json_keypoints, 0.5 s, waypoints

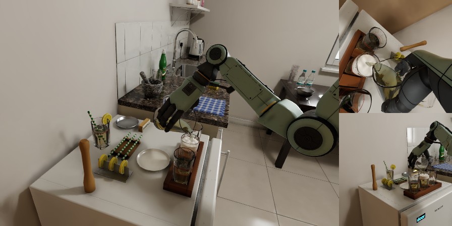R 535 -184 173, 28 -33 -90, 45 88 -18, 91, tips 21 5 149, 28 117 151, 6 112 150, -16 111 146. Camera 407 459 527, 22 -87 -45, -95 -29 9
{"arm": {"points": [501.0, -144.4, 280.8, 510.2, -232.1, 182.5, 559.5, -135.2, 162.7], "thumb": [20.6, 4.9, 149.0], "index": [27.6, 116.9, 151.2], "middle": [5.5, 112.1, 150.2], "ring": [-16.3, 111.1, 145.6]}}

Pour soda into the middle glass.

{"arm": {"points": [511.7, -151.1, 281.8, 517.1, -227.6, 177.9, 558.4, -143.0, 161.7], "thumb": [21.3, 42.0, 144.9], "index": [28.5, 105.5, 153.3], "middle": [3.9, 99.0, 149.6], "ring": [-16.3, 111.2, 145.6]}}
